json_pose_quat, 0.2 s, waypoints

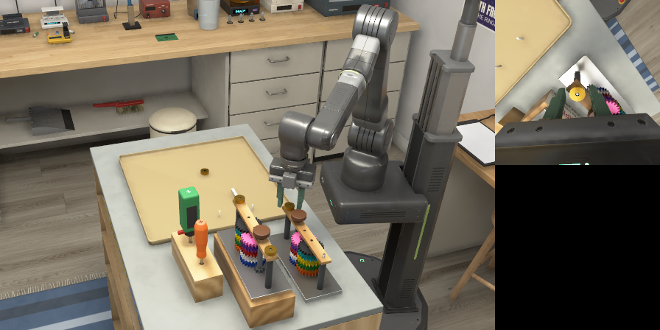R 364 365 129, 0 0 -100, -92 40 0, 40. Base. Camera 657 1629 1084, -12 -83 -55, -99 12 3
{"arm": {"position": [0.364, 0.365, 0.129], "rotation": [0.000, -0.548, 0.837, -0.001], "gripper": 0.040}, "base": [0.000, 0.000, 0.000]}

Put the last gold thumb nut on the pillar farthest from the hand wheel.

{"arm": {"position": [0.367, 0.360, 0.145], "rotation": [0.001, -0.555, 0.832, -0.001]}}
